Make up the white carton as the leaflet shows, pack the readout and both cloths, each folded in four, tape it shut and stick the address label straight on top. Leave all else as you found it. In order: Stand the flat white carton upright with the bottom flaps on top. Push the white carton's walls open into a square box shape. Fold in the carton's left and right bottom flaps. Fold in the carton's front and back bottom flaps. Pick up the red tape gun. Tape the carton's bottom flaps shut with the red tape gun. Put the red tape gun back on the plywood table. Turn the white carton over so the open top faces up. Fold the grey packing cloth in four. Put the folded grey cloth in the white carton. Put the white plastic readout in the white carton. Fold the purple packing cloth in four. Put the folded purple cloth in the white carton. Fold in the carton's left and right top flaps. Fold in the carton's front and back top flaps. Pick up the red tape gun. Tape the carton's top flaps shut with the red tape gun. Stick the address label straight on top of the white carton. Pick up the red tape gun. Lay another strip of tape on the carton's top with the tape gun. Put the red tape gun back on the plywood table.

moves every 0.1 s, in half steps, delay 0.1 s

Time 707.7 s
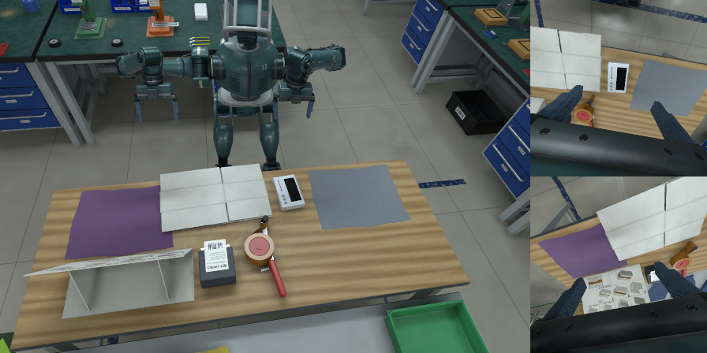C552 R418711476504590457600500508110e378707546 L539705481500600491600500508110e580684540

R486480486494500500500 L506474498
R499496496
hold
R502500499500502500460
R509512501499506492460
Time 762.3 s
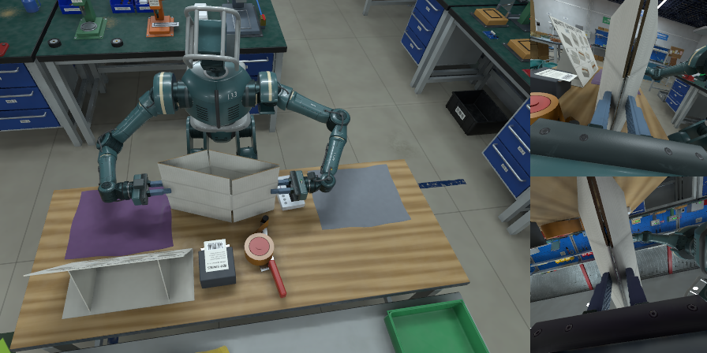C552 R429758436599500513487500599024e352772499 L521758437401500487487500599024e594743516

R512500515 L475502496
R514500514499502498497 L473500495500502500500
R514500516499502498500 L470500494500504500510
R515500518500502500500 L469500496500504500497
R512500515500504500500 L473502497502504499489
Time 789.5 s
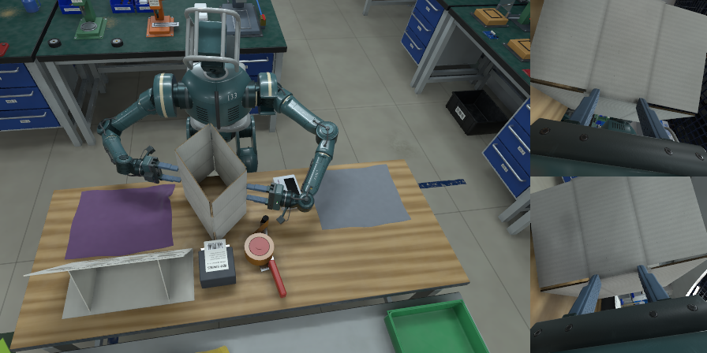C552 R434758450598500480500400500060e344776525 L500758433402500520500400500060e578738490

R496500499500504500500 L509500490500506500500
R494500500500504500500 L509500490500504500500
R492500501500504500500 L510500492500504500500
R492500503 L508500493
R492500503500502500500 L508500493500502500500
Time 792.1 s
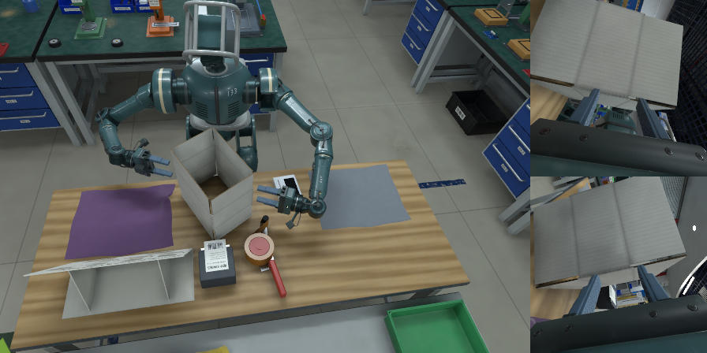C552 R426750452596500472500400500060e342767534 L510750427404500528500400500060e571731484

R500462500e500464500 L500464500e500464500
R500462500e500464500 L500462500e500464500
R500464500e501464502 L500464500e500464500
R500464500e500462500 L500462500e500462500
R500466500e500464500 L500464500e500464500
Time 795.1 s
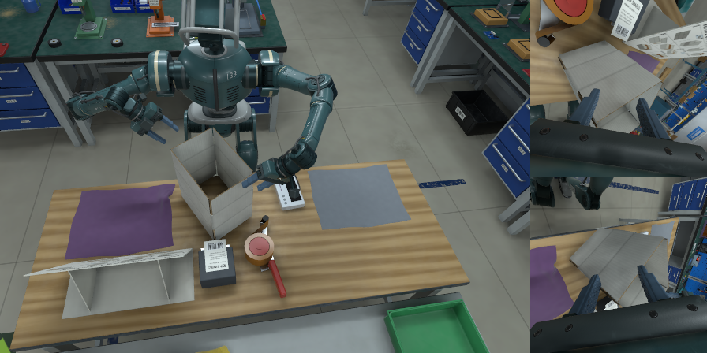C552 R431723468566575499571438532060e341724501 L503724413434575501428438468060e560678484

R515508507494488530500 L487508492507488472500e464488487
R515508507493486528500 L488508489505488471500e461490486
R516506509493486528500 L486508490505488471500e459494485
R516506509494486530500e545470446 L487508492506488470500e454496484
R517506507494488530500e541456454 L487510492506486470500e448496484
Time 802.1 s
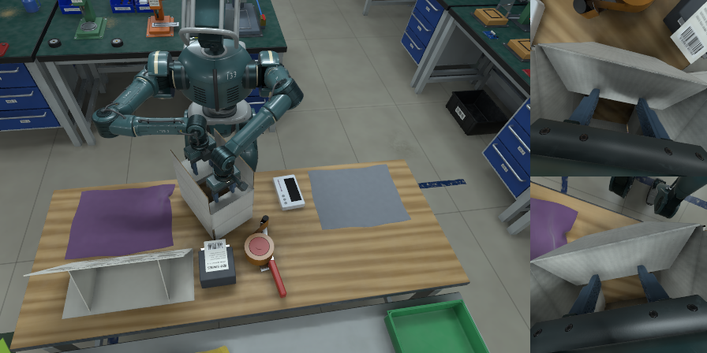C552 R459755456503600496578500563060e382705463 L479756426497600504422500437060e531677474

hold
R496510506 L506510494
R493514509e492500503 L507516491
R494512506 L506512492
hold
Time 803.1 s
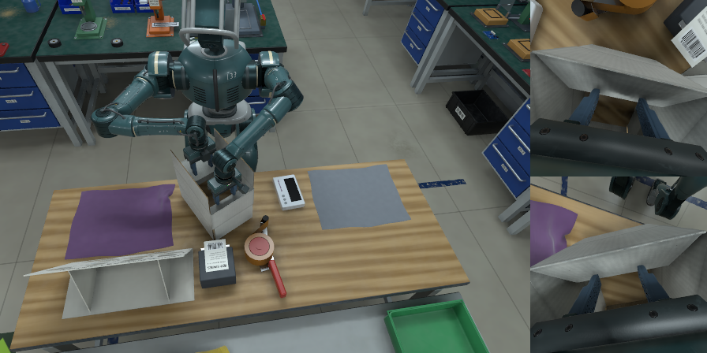C552 R458756457503600496578500563060e381705463 L480757425497600504422500437060e531679474

R507484491 L494484506
R506484492 L494484506
R504482494 L496482506
R503482497 L497482503
R503482497 L499482503
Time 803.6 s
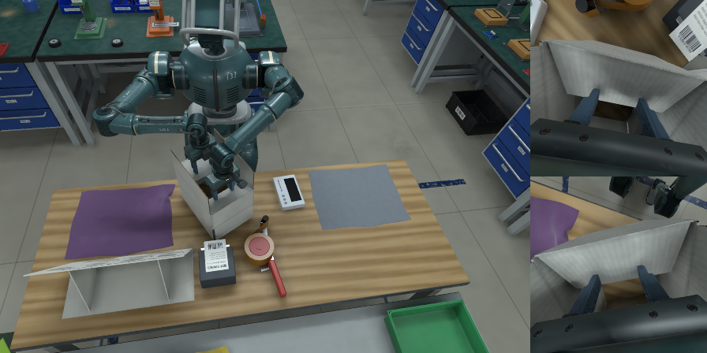C552 R459752455503600496578500563060e383703462 L479753427497600504422500437060e531676475

R503482497 L499482503
R499472498 L500472500
R498464501 L501464496
R497460503 L502460495
R497460503 L503460497
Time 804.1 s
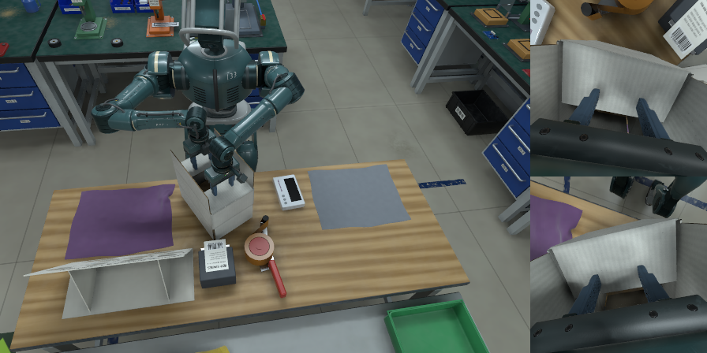C552 R459744455503600496578500563060e383699463 L479745426497600504422500437060e531673476

R497458503 L502458495
R497462503 L502462495
R499478503 L502478499
hold
R500500500
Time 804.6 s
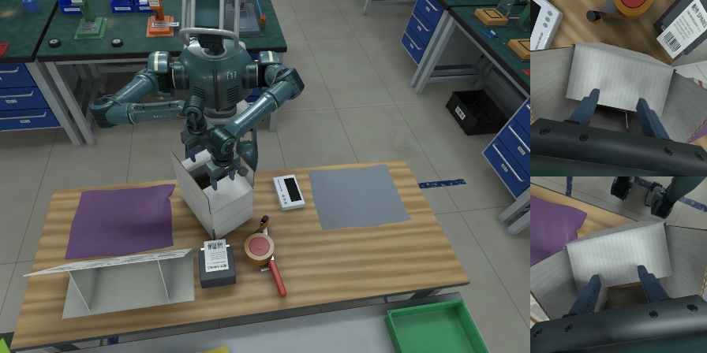C552 R459735456503600496578500563060e383695463 L479736426497600504422500437060e531670478

hold
R500500500500498500500 L500494500500500500460
R500498500500492500500 L503464501497500503460e505478513
R500494500499484498500 L505432502494500506460
R501492502499480498500 L508420506494500506460
R502494499502480499540 L508424506494500508460
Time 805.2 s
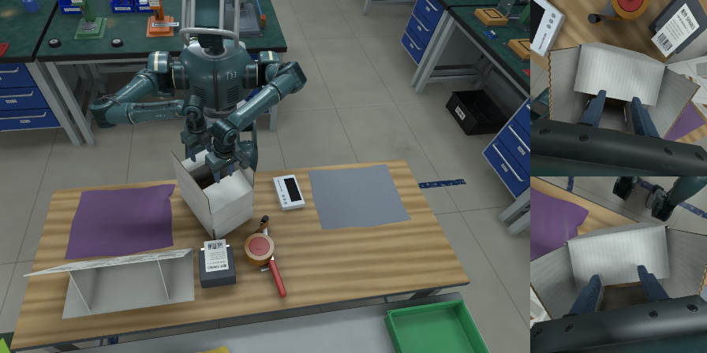C552 R459734456504600496572500569060e383695463 L480726426494600501422496437036e533666481

R500498494502476499540 L511456513491500510500
R497500491499470498540e492500503 L516486522489502512500
R496500489499468498540 L518498528490502514500
R495500487501468497500 L518500528488500515500
R495500487501470497500 L517502526488500513500
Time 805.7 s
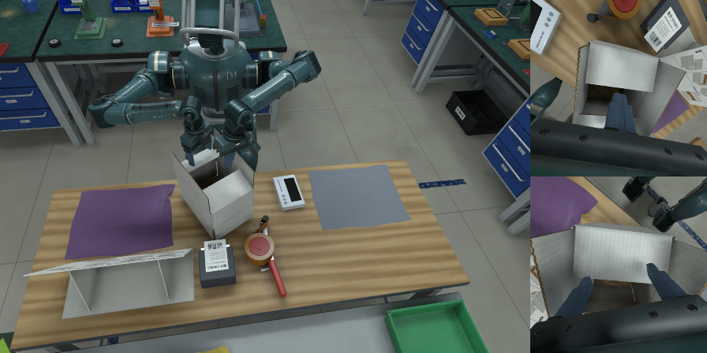C552 R458734454506600497551499586092e382695464 L484718431483598492423481439000e545660488

R496500489499470498500 L517500526489500512500
R496500489499468498500 L518500528490502514500
R496500489500468500500 L518500528488502515500
R496500489500468500500 L518500528488500513500
R496500489501468497500 L518498528489500512500
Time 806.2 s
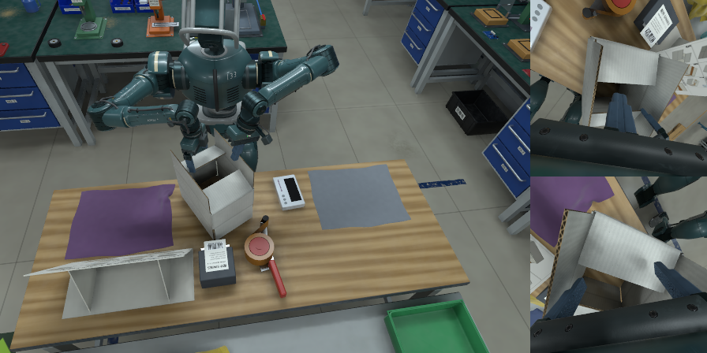C552 R457733450508600499523499597109e381698464 L489718439470593481426465443000e560660497

R496502489501468497500 L518498528490502514500
R496502489499470498500 L519500525490502514500
R496500489499468498500 L520500527489500512500
R494498489502468499500 L518498528488500513500
R494500489502470499500 L516498528488502515500
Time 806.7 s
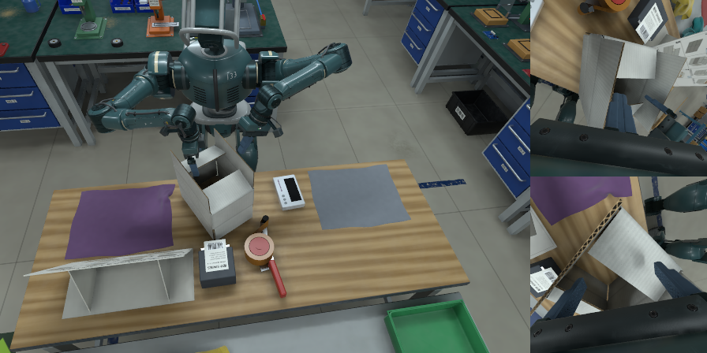C552 R456734447510600502492499600109e380700464 L494718446459586471431450448000e574664508

R497502486499468498500 L516502528490502514500e540522541
R508500480499468498500 L508514523491500512500
R517500475499468498500 L497528522491500510500
R522500471499468498500e528494490 L493536522491500510500e520528510
R523500469501468497500 L491536522493500511500e525538504
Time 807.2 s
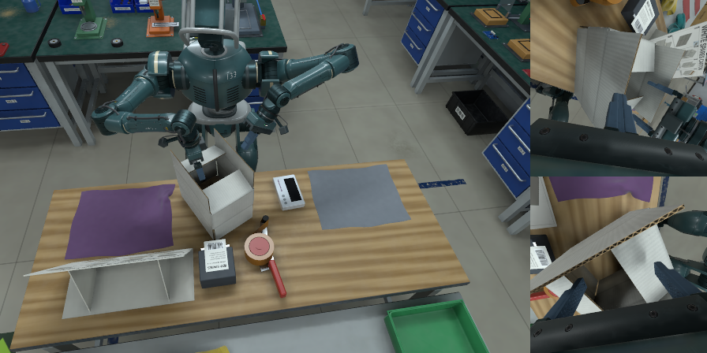C552 R458734442510599505462500593109e383702462 L496722453449577463437437454000e584669517

R524500471501466497500 L491534522493502511500e524544502
R520502474499470498500 L492532520491502510500e520540503
R511500483500482500500 L496520512e513526502
R502500495500494500500 L498506505
R500500500
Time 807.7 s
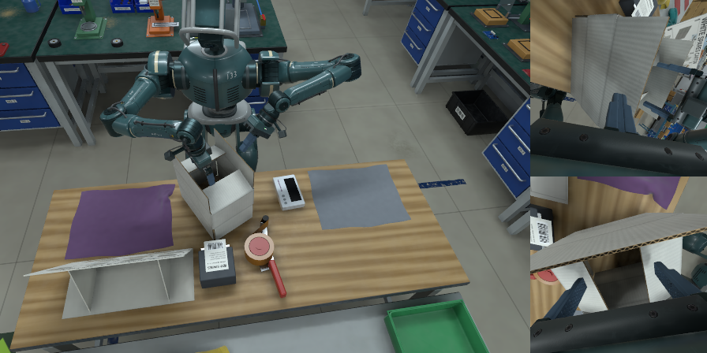C552 R462734435510599508441499581109e391701460 L494729458443571459442429459000e589679518

hold
R502500499
R502510499
R499520498
R499524498
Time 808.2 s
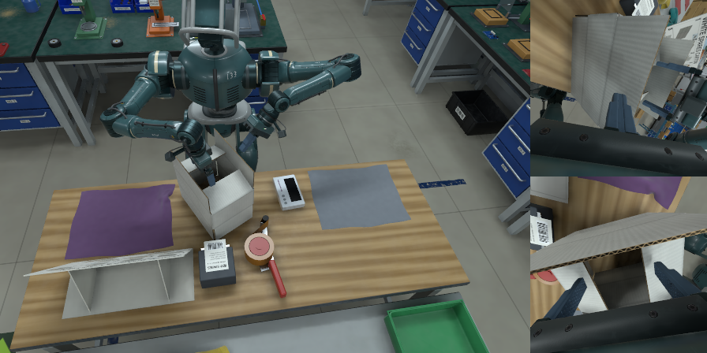C552 R463735435510599507441500581109e391701460 L494729458443571459442430459000e589679518

R502524499
R502524499
R500524500
R500526500
R500526500
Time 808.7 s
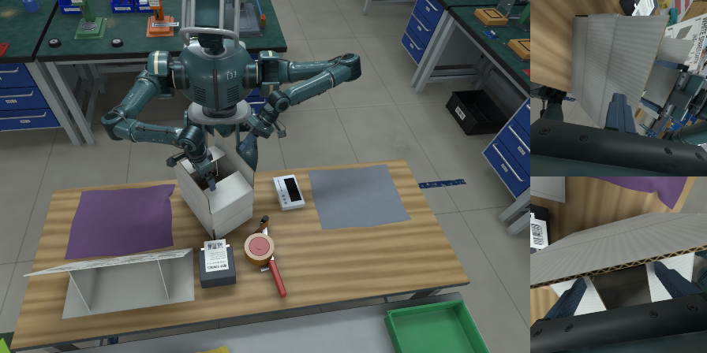C552 R463741435510599507441500581109e390705460 L494729458443571459442430459000e589679518

R501526497
R501524497 L499500498
L491500493
R500506500 L483500489
L480500486
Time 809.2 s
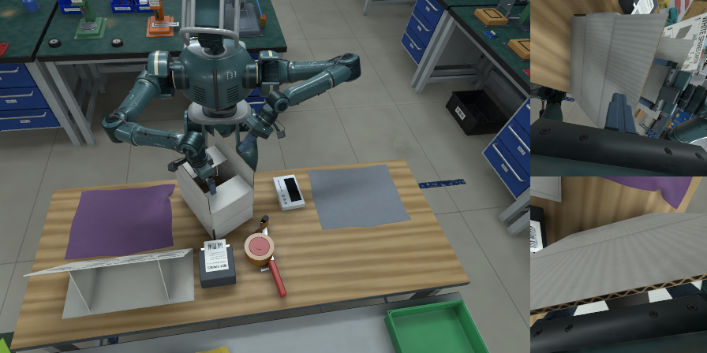C552 R463747435510599507441500581109e390708460 L493729457443571459442430459000e589678517

L480500486
L480502486
L483502487
L483504487
L483504487
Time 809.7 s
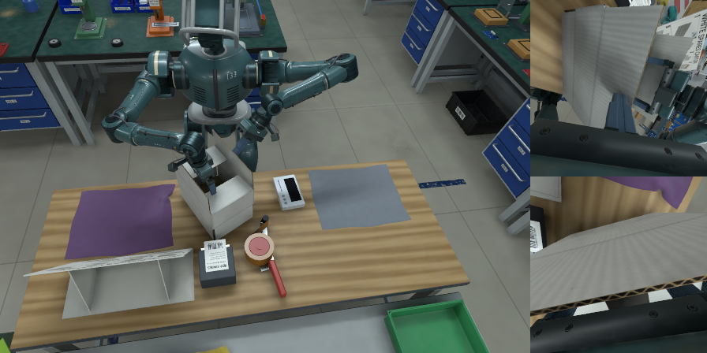C552 R463747435510599507441500581109e390708460 L488729453443571459442430459000e584675511

L483506487
L481510488
L481512488
L483514487e481490481
L488510491
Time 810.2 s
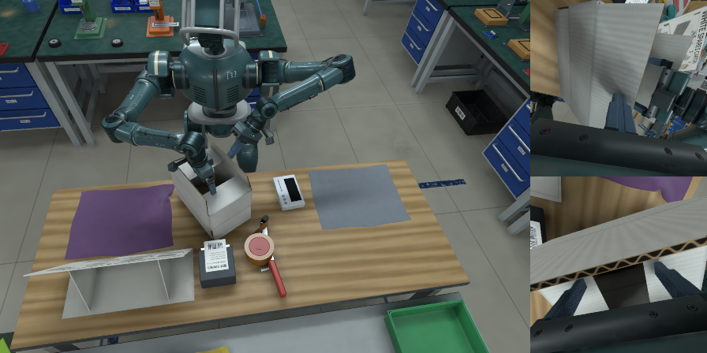C552 R463747435510599507441500581109e390708460 L483730450443571458442429459000e580673506

hold
hold
hold
L495510498502498499500
L492510496502494499500
L490512497502494499500
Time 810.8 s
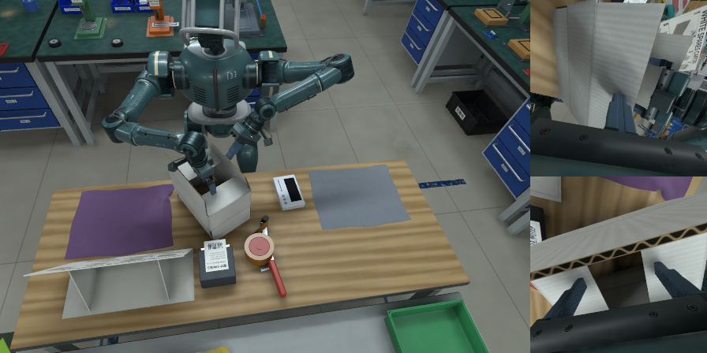C552 R463747435510599507441500581109e390708460 L482731449443570458443429459000e578672504

L489512498502496499500
L488514496
L488514491502498499500
L488514489
L488514491
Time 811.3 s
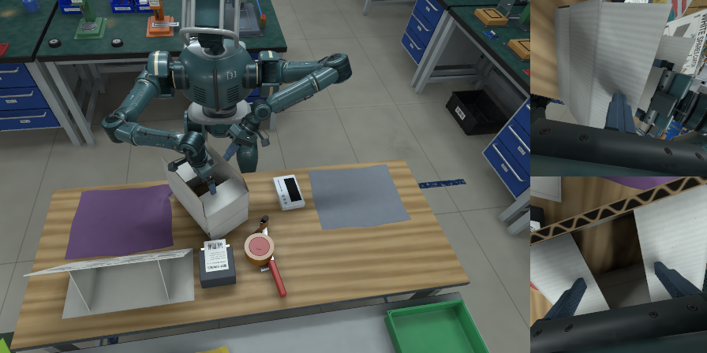C552 R463747435510599507441500581109e390708460 L479732448444570455445429457000e575670502

L488516491
L490516491
L491518493
L491520493
L491520493e485498486
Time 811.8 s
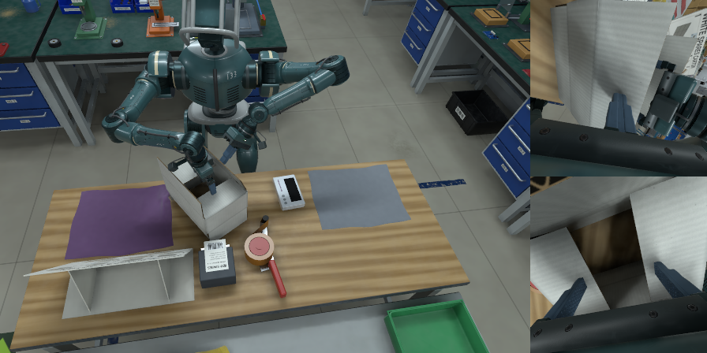C552 R463747435510599507441500581109e390708460 L477734446444570455445429457000e572670499

L491520493
L492520494
L494522496
L494520496
L494522496
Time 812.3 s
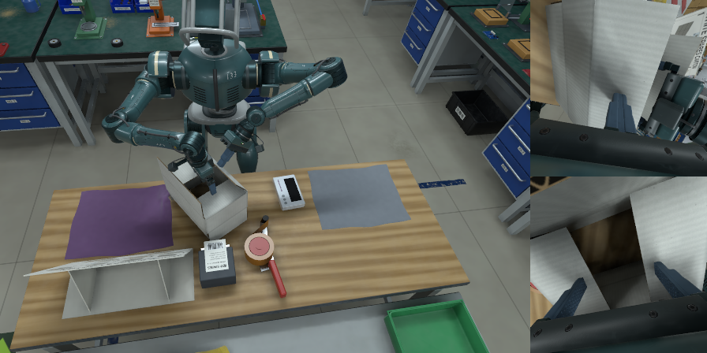C552 R463747435510599507441500581109e390708460 L475736444444570455445428457000e570670496

L494522494
L494522496
L495522498
L495522498
L497524499
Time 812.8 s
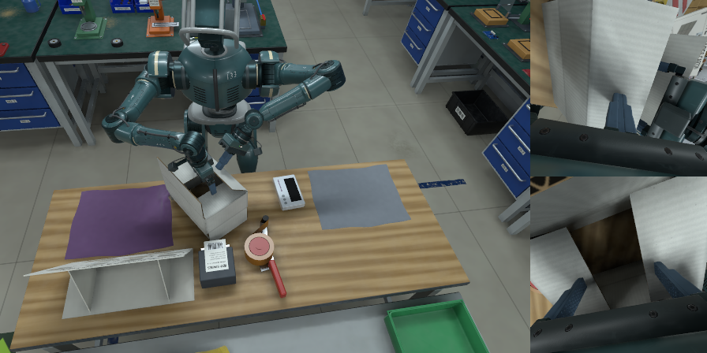C552 R463747435510599507441500581109e390708460 L473738443444570455445428457000e568672494

L498524501
hold
L501518502
hold
hold
R493498492 L499514503504498499500
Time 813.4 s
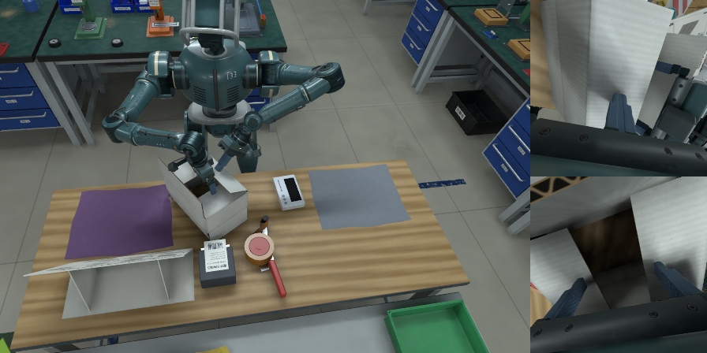C552 R463747435510599507441500581109e390708460 L473740442444569455445428457000e568673493

R487494488 L497510503504494499500
R486492486 L497506503504492499500
R487486488500500500460 L495504504504492499500
R490462491500500500460 L497508503e490494495
R495434493500500500460 L496512501
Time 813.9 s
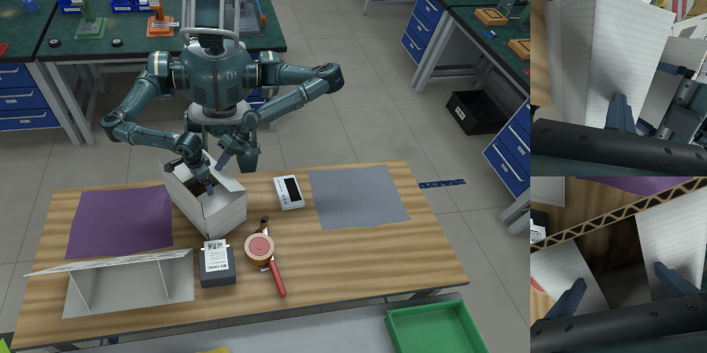C552 R460744432510599507441500581109e389707460 L472739443447570452447428454000e567673492

R496420495498500501460e511450500 L498514501
R497422497e506434506 L497516499
R497420497e506430511 L497518499
R495428493504500499500e508440512 L498518501
R481456481509498490500e494472508 L498518501
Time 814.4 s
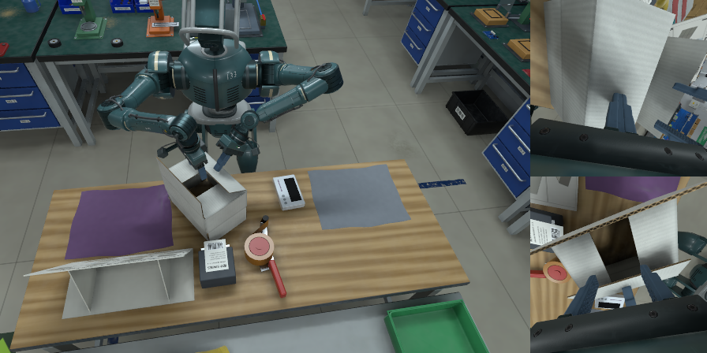C552 R459724431510599506441501581064e390693462 L472740442447570452448428454000e566673491

R469488471514496480500 L498518501
R460504465519494476500 L498518501
R460504465519494476500 L498516501e501516491
R461504467519496476500 L498516501e505522490
R460502465519496476500 Le505522490
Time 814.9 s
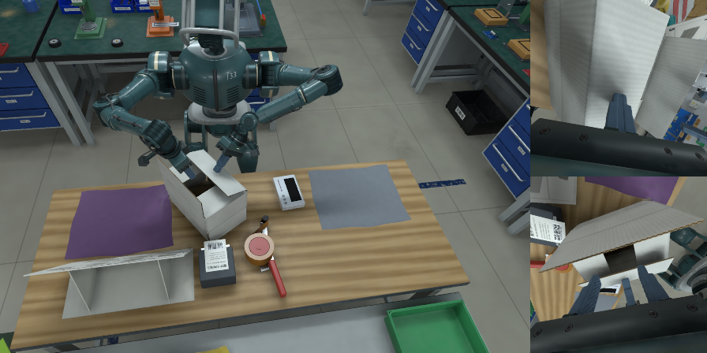C552 R451718424525595521438500578060e387693462 L471741442447570452448428454000e566675490

R460502465519496476500 L499516503
R465504468518494479500 L501516502
R475520477515496482500
R487534488512498485500
R491544493509498488500
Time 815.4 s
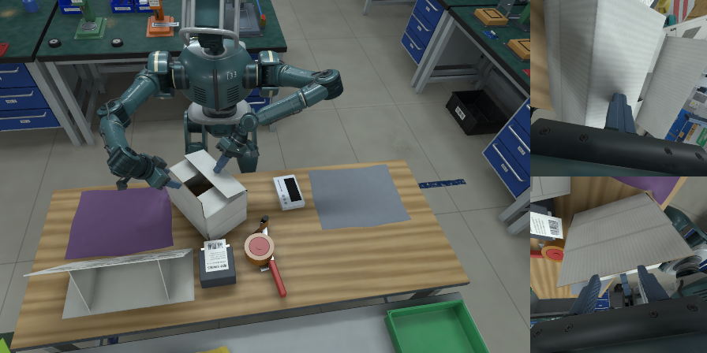C552 R441720416543582537434500575060e389698461 L471742442447570452448428454000e567678489

R494542494507498491500
R496526495504498494500
R499508498
hold
hold
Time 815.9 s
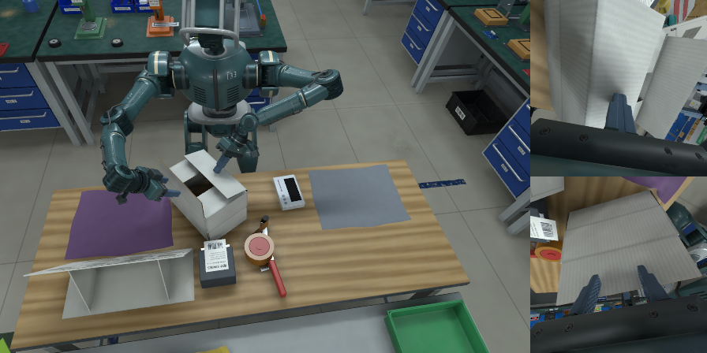C552 R440728414548577543433501574060e390704460 L471742442447570452448428454000e567678489

R505500502
R510500509
R512502511
R512502511
R512502511
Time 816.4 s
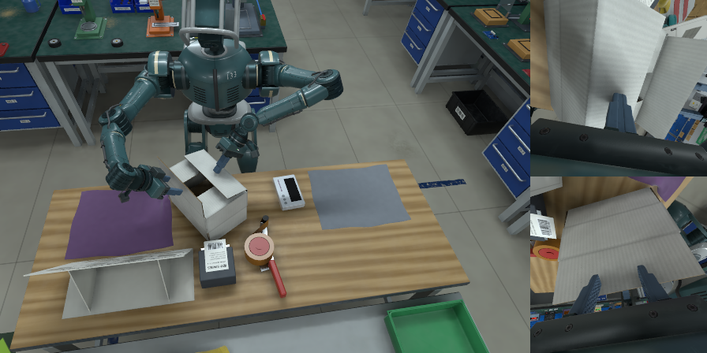C552 R442728416548577542433501574060e388704461 L471742442447570452448428454000e567678489

R512500509
R512502509
R513504512
R513504512e492496501
R515502512e492496503 L498510501
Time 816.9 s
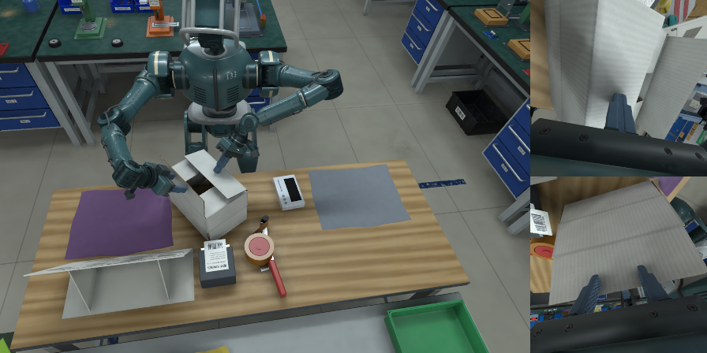C552 R445728419548577542433501574060e386706461 L471742442447570452448429453000e567678489

R515504512
R515508512
R515508514
R515508514
R515510512
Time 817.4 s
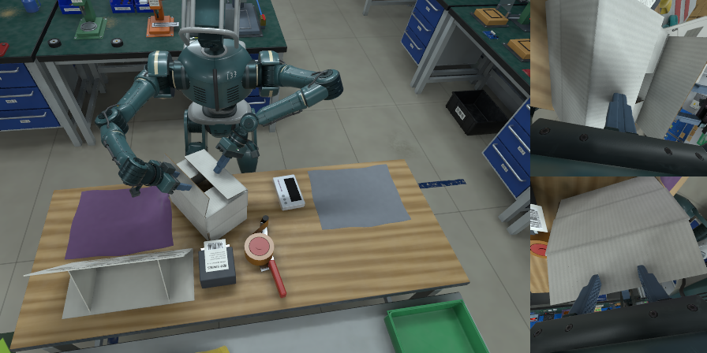C552 R448729422548577542433501574060e385706462 L471743442447570452447429453000e567677489

R515512512
R515514512
R515514512
R514516510
R512516511
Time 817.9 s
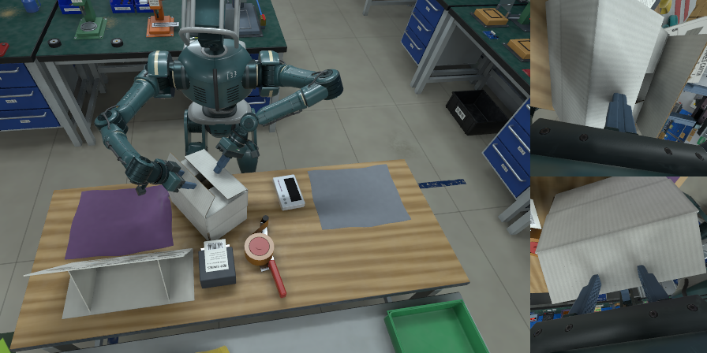C552 R451731425548577542433501575060e384708462 L472743442447570452447429453000e567677489

R512518511
R512518509
hold
hold
R503506501
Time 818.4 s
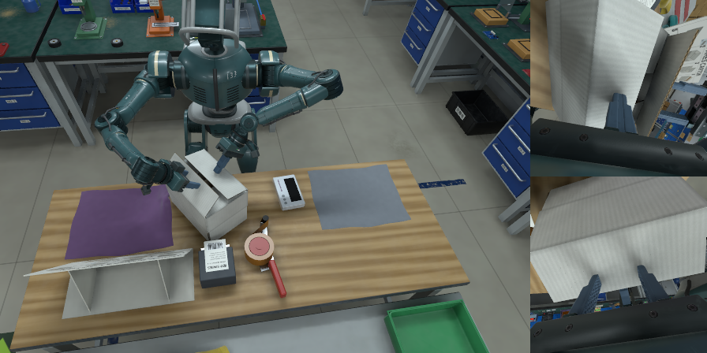C552 R454734427548577542433501574059e383710462 L471743442447570452447429453000e567677489

hold
hold
R505510502
R508514506
R509516507
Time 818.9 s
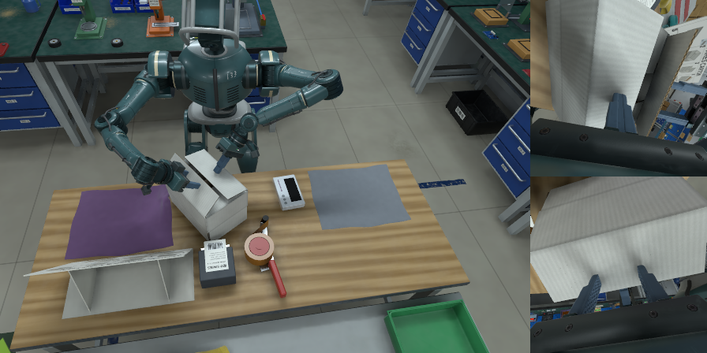C552 R454734427548577542433501574059e383710462 L471743442447570452447429453000e567677489

R509516507
R508518506
R508518506
R506518504
R506520504
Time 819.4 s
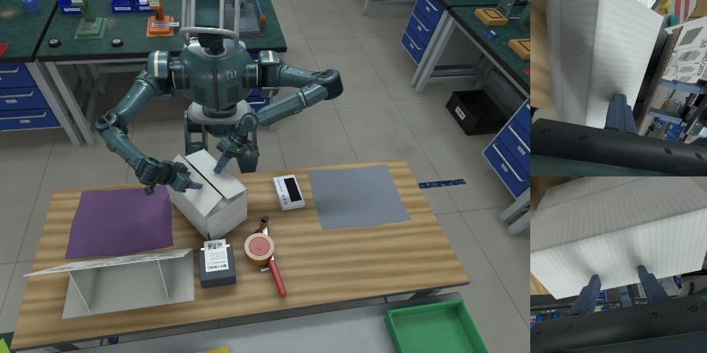C552 R456737429548577542433501575059e382712462 L471743442447570452447429453000e567677489

R506524504
R506526504
R505526502
R503524501
R502518499
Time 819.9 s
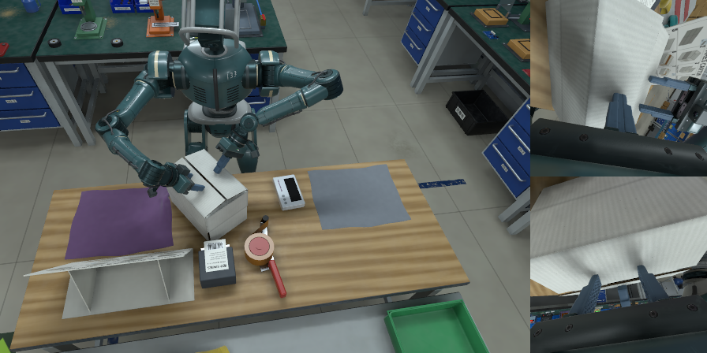C552 R457741430548577542433501574059e382714463 L471743442447570452447429453000e567677489

hold
hold
hold
R500510500 L498512501
L498516501
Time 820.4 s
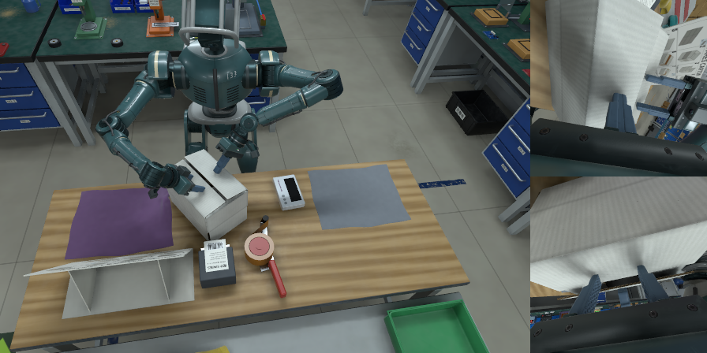C552 R457743430548577542433501574059e382715463 L471743442447570452447429453000e567677489

R502512499 L498518501
L498516501
R500510500 L499514503
hold
hold
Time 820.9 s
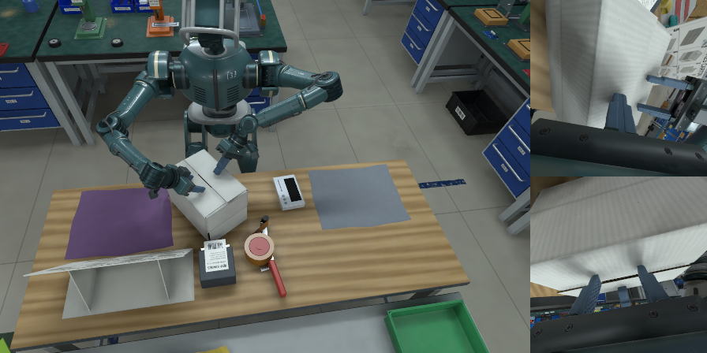C552 R457743430548577542433501574059e382715463 L471744442447570452448429454000e567679488

hold
R499512498 L499514503
R499516498 L499516503
hold
L499514503
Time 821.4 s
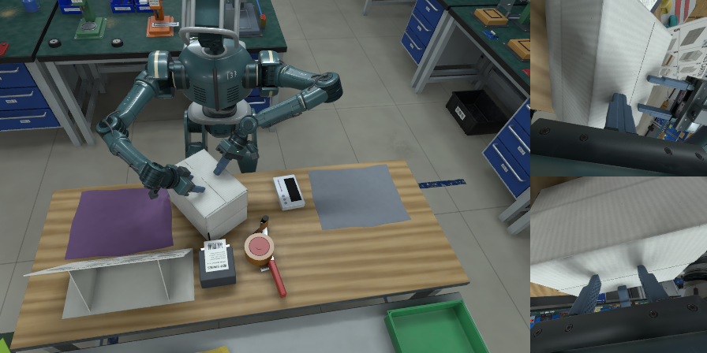C552 R457744430549576542433502574059e382715463 L471745442447570452448428454000e567680488

hold
hold
R499506498 L501506502
R499498498 L501498502
R499490498 L499492503
R499486496e503484497 L501490502
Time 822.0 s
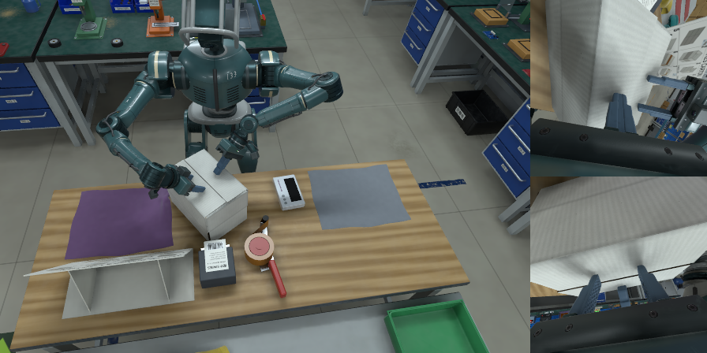C552 R457743430548576543433501574059e382715463 L471744442447570452448429453000e568679489

R497486497 L501490502
R496486495 L501492502
R496488495 L501492502
R494490496 L503492503e501486508
R490494491 L506494504e501488508
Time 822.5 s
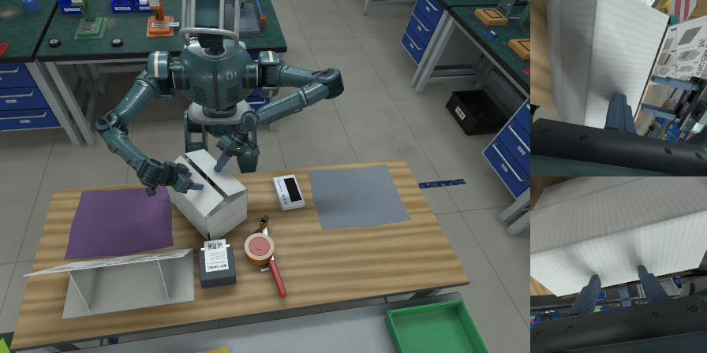C552 R456738429548577543433501574060e382712462 L472741443447571453447429453000e568677490

R484500484 L506496506e505496507
R481502483 L509498507
R482500485 L509498507
R490492491 L509498507
R497484497 L509498507
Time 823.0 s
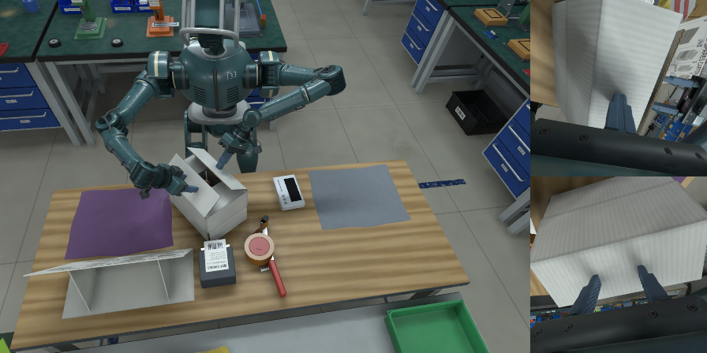C552 R452737425548577543433501574060e383711462 L474739445447571453447429453000e570675493

R500478500 L511500507
R499476498 L512498511
R484468484 L528480524
R469462473 L540466535
R478474480 L528474526
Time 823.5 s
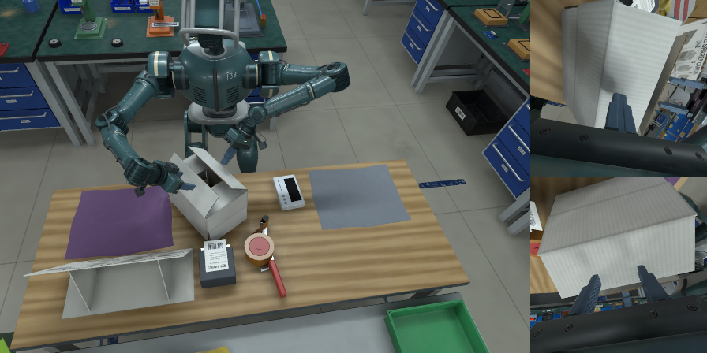C552 R449730423548577543433501574060e384708462 L479736449447571453447429453000e574675497

R494492494
hold
hold
R477484506496492501500 L532494489500502489540
R453468510491484503500e478474510 L565488475499504479540e516488535
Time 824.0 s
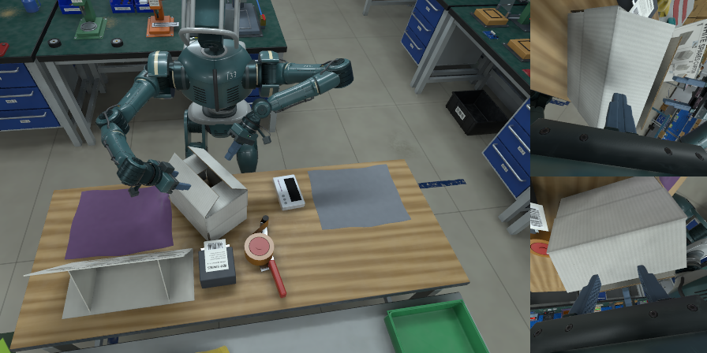C552 R447727421547577543432501574060e386706461 L482734451448571453446430453000e578675502

R445462513488482502500e469460513 L574484470498506477540
R445462513488480502500e470454517 L573486472500506477540
R445462511491480503500e476456517 L573486472500506477532
R445462511491482503500e475464519 L575486472500506477500
R447462512490482501500e476458521 L574486470500504475500
